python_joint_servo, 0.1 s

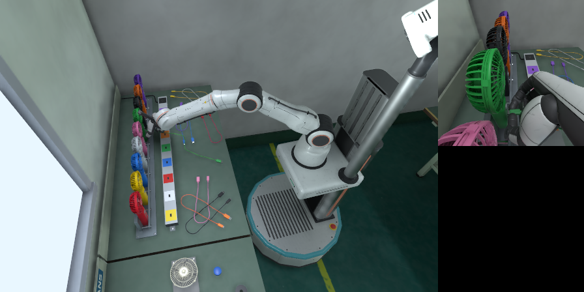R joints 21 57 62 143 -45 -33, 832 -398 60, 58 -6 -81, -32 -93 -16, 0, tips 20 54 152, 26 80 156, 9 64 89, -14 61 79, -32 59 72. Torso joints 479. Base. Camera 675 661 1137, -15 -62 -77, -97 24 -1
arm.servo_j([0.368, 0.994, 1.088, 2.501, -0.789, -0.578])
arm.gripper.move(0.000)
arm.move_thumb(0.020, 0.054, 0.152)
arm.move_index(0.026, 0.080, 0.156)
arm.move_middle(0.009, 0.064, 0.089)
arm.move_ring(-0.014, 0.061, 0.079)
arm.move_little(-0.032, 0.059, 0.072)
torso.move(0.479)
base.move(0.000, 0.000, 0.000)

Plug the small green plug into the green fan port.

arm.servo_j([0.356, 1.003, 1.087, 2.427, -0.802, -0.515])
arm.move_thumb(0.027, 0.074, 0.143)
arm.move_index(0.031, 0.058, 0.143)
arm.move_middle(0.009, 0.064, 0.088)
arm.move_little(-0.030, 0.059, 0.073)
